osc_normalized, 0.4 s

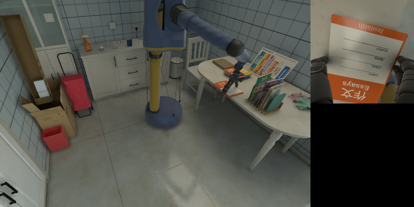R 668 -355 763, 0 0 -100, -82 -57 0, 152, tips 0 -103 170, 15 103 170, -15 101 172. Base. Camera -89 -1807 1754, -2 77 -64, 100 3 1

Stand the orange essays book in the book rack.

[-0.012, 0.005, -0.001, -0.002, 0.004, 0.311, -1.00, 0.000, 0.000, 0.000, 0.000, 0.000, 0.000, 0.000, -0.015, 0.003, 0.000, 0.000, 0.000]
